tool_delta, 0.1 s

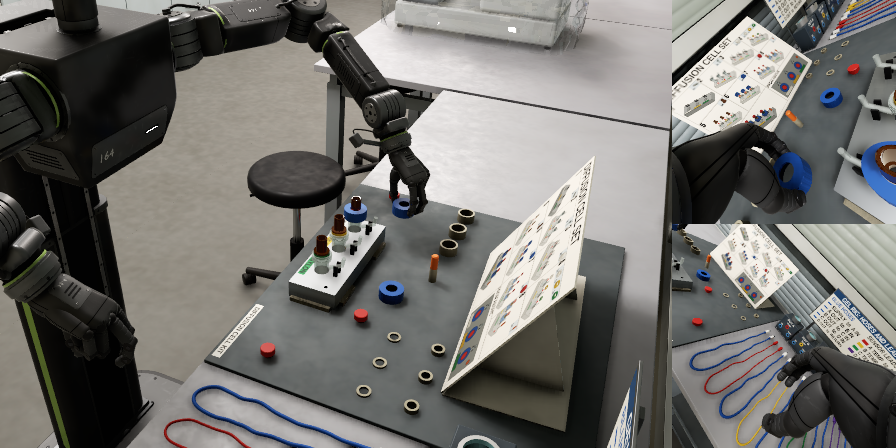R -274 576 598, 0 100 0, 99 0 -16, 42, tips 13 12 105, 20 66 105, 5 67 105, -8 33 55, -18 33 50. L 160 701 1173, -1 100 1, -62 -2 79, 40, tips 13 -12 105, 20 -65 106, 5 -65 105, -8 -33 50, -18 -33 45. Base. Camera 1602, 1 54 84, 100 -3 0

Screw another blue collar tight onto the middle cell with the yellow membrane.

R500500500500500500501t500501500i500500500m500500500r500500499l500500500 L537503476501501473485t502478495i499512498m499511497r500499498l500499499 B500500500
